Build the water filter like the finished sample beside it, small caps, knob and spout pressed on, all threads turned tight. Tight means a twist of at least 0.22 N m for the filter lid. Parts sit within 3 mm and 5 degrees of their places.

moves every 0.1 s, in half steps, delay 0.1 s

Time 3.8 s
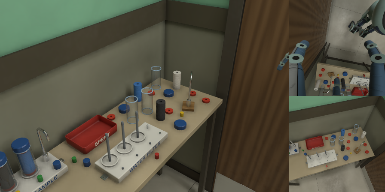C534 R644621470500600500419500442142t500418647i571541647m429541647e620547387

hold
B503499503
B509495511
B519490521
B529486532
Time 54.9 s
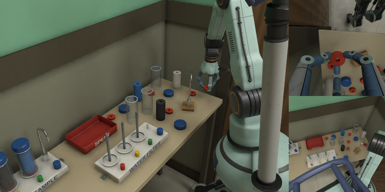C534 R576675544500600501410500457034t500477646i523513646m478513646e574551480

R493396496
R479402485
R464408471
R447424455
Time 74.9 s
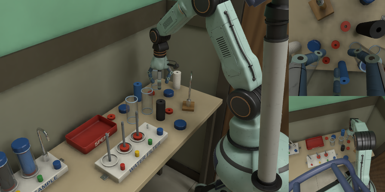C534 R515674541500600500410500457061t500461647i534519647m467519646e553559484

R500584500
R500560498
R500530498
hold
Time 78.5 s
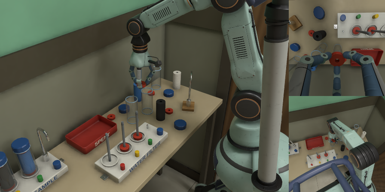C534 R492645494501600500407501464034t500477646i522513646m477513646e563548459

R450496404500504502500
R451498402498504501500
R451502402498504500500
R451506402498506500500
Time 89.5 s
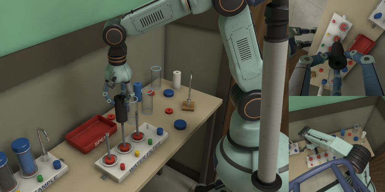C534 R475636450500600500423500564036t500476646i524514646m478513646e558549452

R500512500
R500510500
R500508500
hold
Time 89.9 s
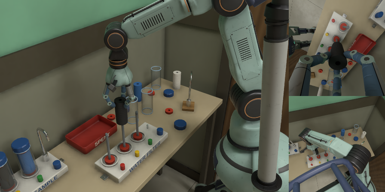C534 R475639450499600501423498564036t500476646i524514646m478513646e558549452

hold
hold
R502524500t500511496i483491492
R502552500
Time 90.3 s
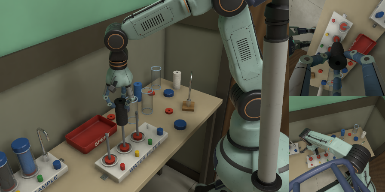C534 R475640450499600501423498564036t500476646i524514646m478513646e558549452

R500574500
R500588500
R502594499
R502586499
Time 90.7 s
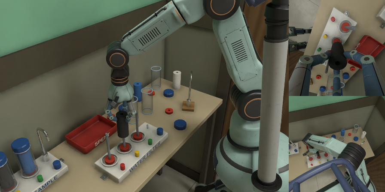C534 R475657450499600501423499564036t500475646i524514646m478513646e552552452

R502566500
R502544500
R502522499
R500506498
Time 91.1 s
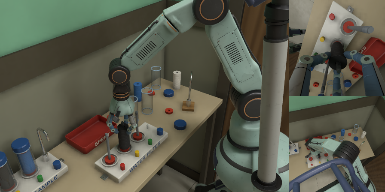C534 R476670450499600502423498564036t500476646i524514646m478513646e545555452

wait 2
Rt500505498i491495497m508496497
R500498500500502500500t500499500i500499500m501500500
R500500500500500500500t500498500i502501500m498501500
R500500500t500496500i503502500m497502500
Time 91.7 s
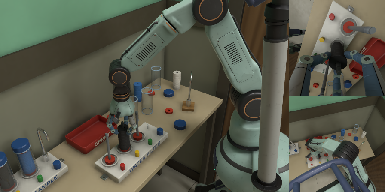C534 R476671450499600501423498564037t500475646i524515646m477513646e545555452

R500496500t500489500i509505500m491505500
R500488500t500485500i513507500m488507500
R500470500t500488500i508504500m490505500
R501450504m495503500
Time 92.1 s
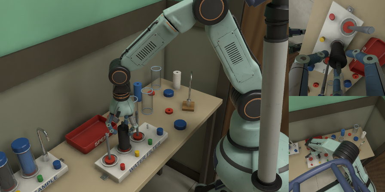C534 R476669450499600501423498564055t500465646i532519647m470518647e545555452

R502436525500502500500
R505430548500504500500
R508442572500506500500
R510462589500506498500
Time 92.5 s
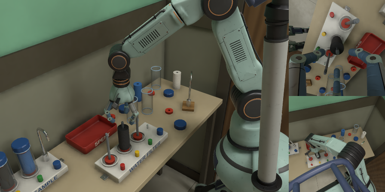C534 R476656455499600501424498565066t500459646i536521647m465520647e553552453

R510478601500506498500
R511490603500508498500
R512498601500508500500
R512502601500508500500
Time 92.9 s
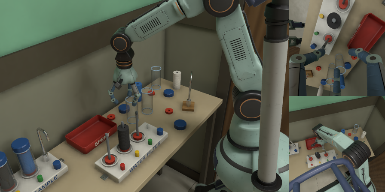C534 R479650479499600500428499569066t500459646i536521647m465520647e555551459

R511508603502508500500
R511512603502508500500
R513516604500508498500
R512516601500508498500
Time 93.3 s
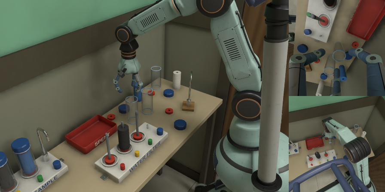C534 R481652501499600500432500573066t500459646i536521647m465520647e551554466

R512520601502508500500
R512522601502508500500
R512524599500506500500
R512528599500506500500
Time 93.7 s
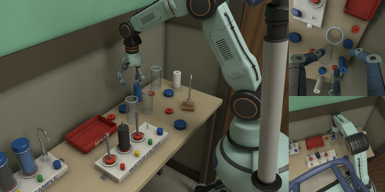C534 R484656520500600500436500577066t500459646i536521647m465520647e547558474

R510532599502508500500
R511534595502508500500
R510534582502506500500
R507534565502504500500
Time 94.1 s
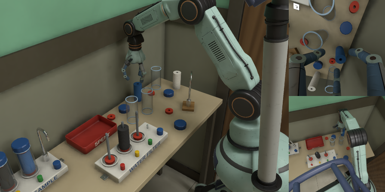C534 R486663544500600499441501580066t500459646i536521647m465520647e542568489

R504538538
R501536513500502500500
R500522502
R500508500
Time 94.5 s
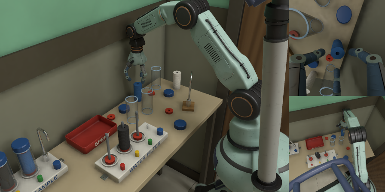C534 R487670551500600499442500581066t500459646i536521647m465520647e540572493

hold
hold
R499520498502500499500t500504500i496498500m504497500
R497540497
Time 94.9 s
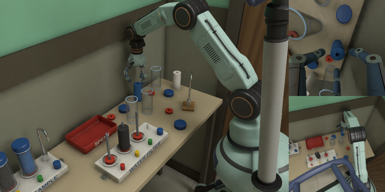C534 R487672551500600500442500582066t500459646i536521647m465520647e540573493

R496544499t500504500i496498500m505497500
R498536501t500504500i496497500m505498500
R500520500t500504500i496497500m505498500
Rt500504500i496497500m505498500
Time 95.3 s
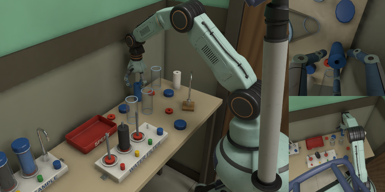C534 R487680551500600500442500582053t500465646i530517647m471517647e537576495

Rt500504500i496498500m504497500
Rt500504500i496498500m504497500
Rt500504500i496498500m504497500
Rt500504500i496498500m505497500
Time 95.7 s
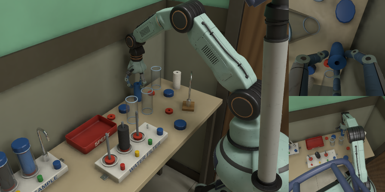C534 R487680551500600500442500582043t500470646i526515647m476514647e537576495

Rt500504500i496498500m505498500
Rt500504500i499500500m501500500
Rt500502499i496498498m505497498
Rt500507498i489494496m511493495
Rt500511495i483490492m517490491
Rt500512495i483490492m517490491
